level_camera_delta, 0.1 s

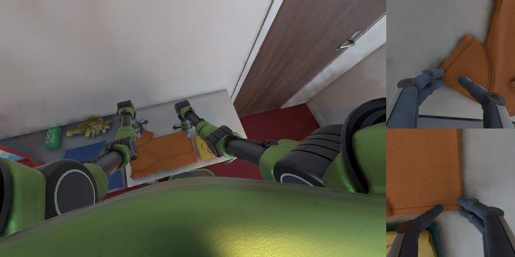R -40 958 348, 0 100 0, -25 0 97, 28, tips 0 -23 146, 12 22 146, -12 22 147. L -363 957 349, -1 100 0, 26 0 -97, 27, tips 0 23 145, 12 -21 146, -12 -21 147. Base. Camera 988, 0 93 37, 100 0 0

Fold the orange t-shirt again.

R500502499t500500500i500500500m500500500 L500502500500500499500t500500500i500500500m500499500 B500500500
